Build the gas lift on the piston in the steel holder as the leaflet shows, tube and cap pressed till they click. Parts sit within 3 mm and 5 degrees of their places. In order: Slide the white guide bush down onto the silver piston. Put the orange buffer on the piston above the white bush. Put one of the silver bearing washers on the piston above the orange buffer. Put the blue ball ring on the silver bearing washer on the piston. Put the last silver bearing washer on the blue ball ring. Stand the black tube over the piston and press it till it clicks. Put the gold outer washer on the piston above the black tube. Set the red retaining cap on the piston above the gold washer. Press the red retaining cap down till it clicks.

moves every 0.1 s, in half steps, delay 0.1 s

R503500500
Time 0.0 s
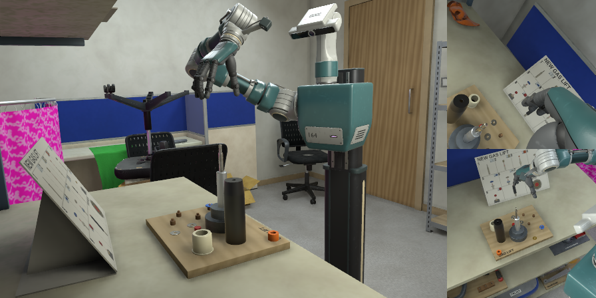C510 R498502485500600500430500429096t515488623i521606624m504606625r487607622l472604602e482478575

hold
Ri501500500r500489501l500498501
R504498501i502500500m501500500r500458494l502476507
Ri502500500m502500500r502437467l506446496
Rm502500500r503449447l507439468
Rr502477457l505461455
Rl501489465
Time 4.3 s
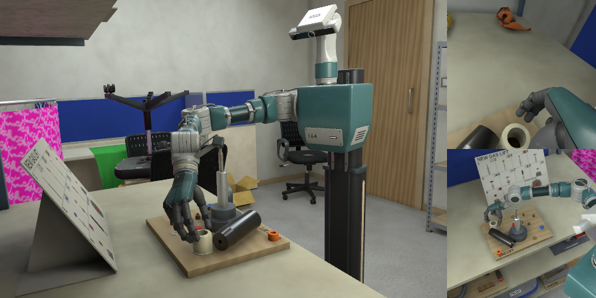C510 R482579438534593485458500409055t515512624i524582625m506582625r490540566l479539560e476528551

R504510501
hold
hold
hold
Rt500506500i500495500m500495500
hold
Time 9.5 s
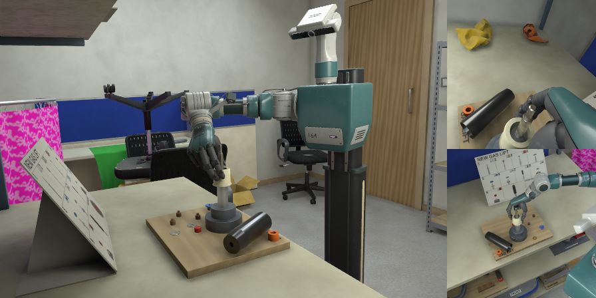C510 R495555473536593491475500403039t515520624i524573626m506574625r490543556l478542551e471517583

R503550500
R503542500
R504528501
R504516501
R503506500
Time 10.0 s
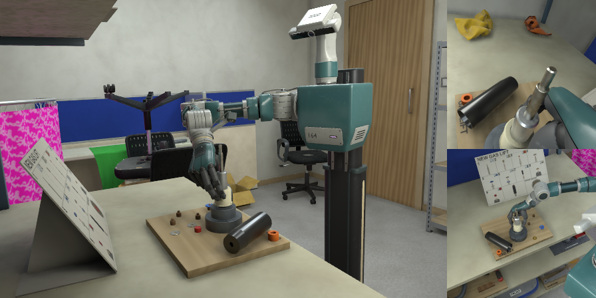C510 R495567473536593491475500403039t515520624i524573626m506574625r490543556l478542551e471523583

hold
hold
hold
Rt501507499i500497499m499497499
R503500500t500499500i500499500m500499500
Ri500501500m500501500
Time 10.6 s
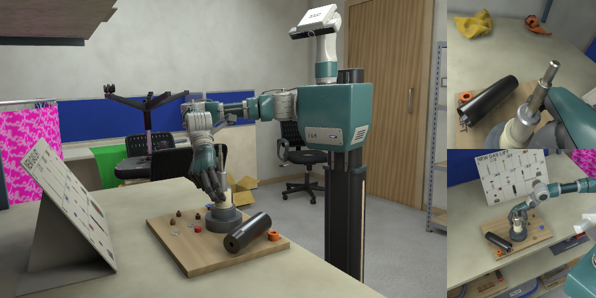C510 R495568473536593491475500403039t515519624i524573626m506574625r490543556l478542551e471523583

R504496501t500499500i500502500m501502500
R504476501t500499500i500503500m500503500
R503452500t500497500i500503500m500503500
R504426498t500495500i500506500m500504500r500498504l501498502e498468499
R507408498t500496500i500504500r500499503l500499502
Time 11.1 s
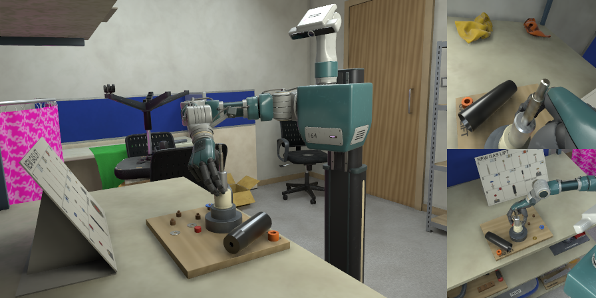C510 R495561473536593491475500403046t515516624i524577626m506578625r490543556l478542551e471522583

R511396496t500498500r500498507l500499504
R517394496r500500504l500499503
R524398494r500500504l501498504e503452484
R533408491r500500502l501499503
R544436485500500503500r500500502l501499504
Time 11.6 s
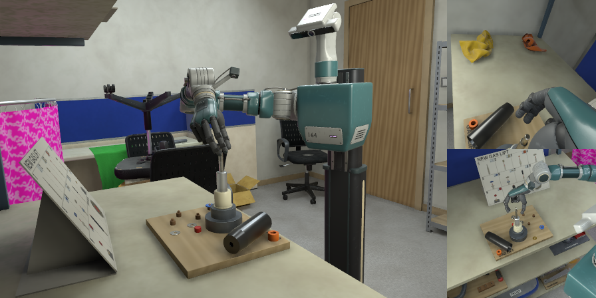C510 R499534472536593491475500403052t515513624i524580626m506580625r490541563l478539556e472510580

R553472479502500507500r500500502l500500502
R561516473504500511500l500500502
R567550470504500517500r500499501
R562574469505500522500
R555586468507500526500e511498434
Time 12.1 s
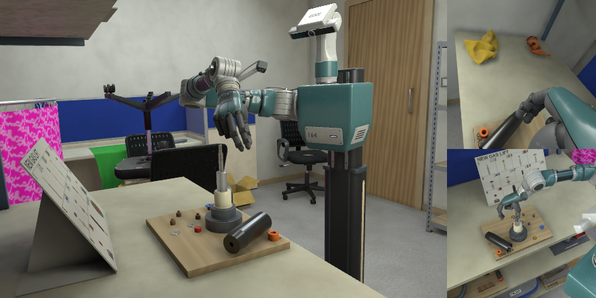C510 R514535466526596493475500403052t515513624i524580626m506580625r490541566l478539560e473504569

R549592466507500529500e516500425
R543594463507500529500e520506420
R538596461508500528500
R532592462507500526500
R524582462503500521500
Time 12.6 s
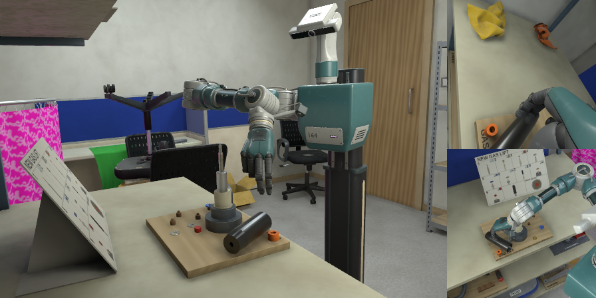C510 R524561456501600500475501403052t515513624i524580626m506580625r490540566l478539560e478505548

R517570467503500515500
R509550476502500510500
R506532484501500506500
R502514491e506502489
hold
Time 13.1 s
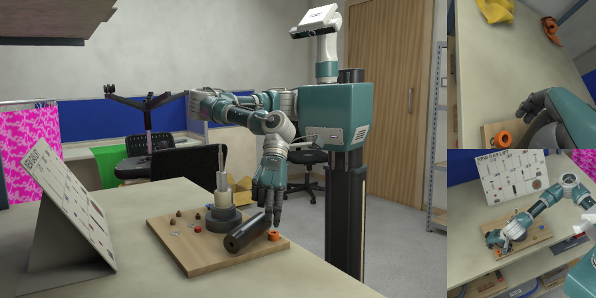C510 R526576449490599503475500403052t515513624i524580626m506580625r490540566l478539560e484512535

hold
hold
R501516498t500503500i500497500m500497500
R500532497t500505500i500495500m500495500
R500540500t500505500i500495500
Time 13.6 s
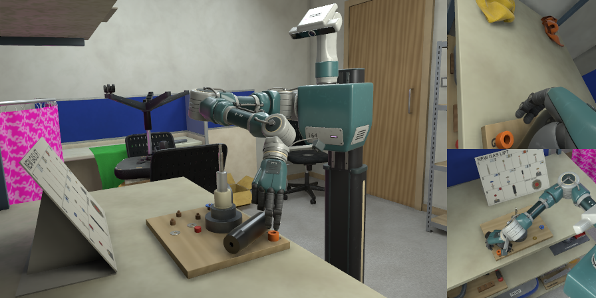C510 R526578449490599502475500403049t515514624i524579626m506579625r490540566l478539560e484512534

R502536501t500504500i500494500m500495500
R503528500t500504500i500495500m500495500
R503516500t500504500
R503508500t500501500m499500500
Rt500504499i500497499m500498499l501500499
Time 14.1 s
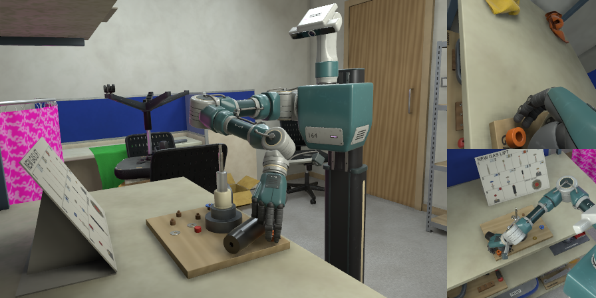C510 R525585449490599502475500403035t515521624i524571626m506571625r490540566l478539560e484518533

Rt500501500i500500499m500499500l501500500
Rt500503500i500499500
Rt500500501i500499501
Rt500504500i500497500m500496500
Rt500505500i500495500
Rt500505500i500494500m500495500
Rt500504500m500496500
